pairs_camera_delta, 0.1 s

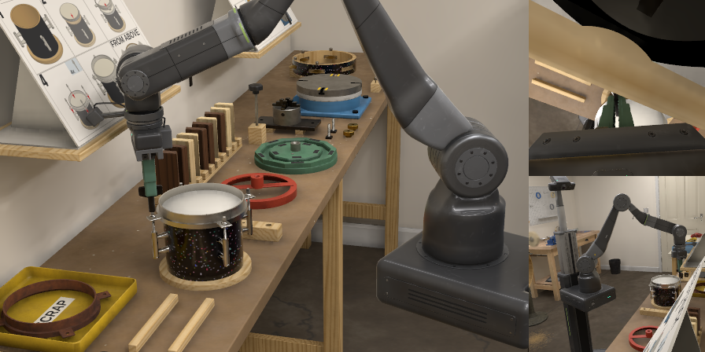R -209 22 1612, 3 93 36, -22 -34 91, 5. Base. Camera 1618, -3 -93 -36

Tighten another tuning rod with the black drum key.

position x=+0 y=+4 z=+2 rotation rx=+0.0 ry=+0.0 rz=+0.1 grip=-5 | base forward=+0 left=+0 turn_left=+0.0
